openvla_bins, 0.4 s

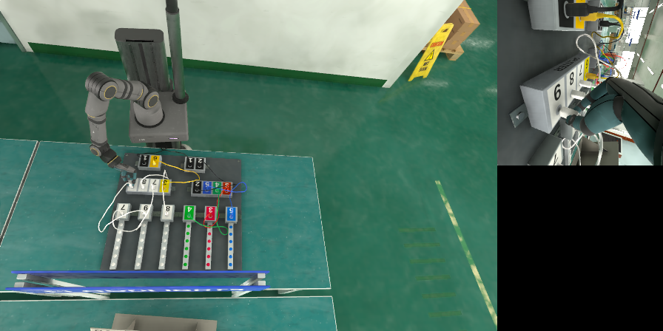R -564 90 1342, 0 96 30, 98 -5 19, 1, tips 15 30 104, 13 48 106, 6 38 53. Base. Camera 1366, 15 -46 -88

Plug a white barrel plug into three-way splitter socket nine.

125 131 131 135 106 84 0 126 128 128 128 127 127 128 128 128 128 128 128
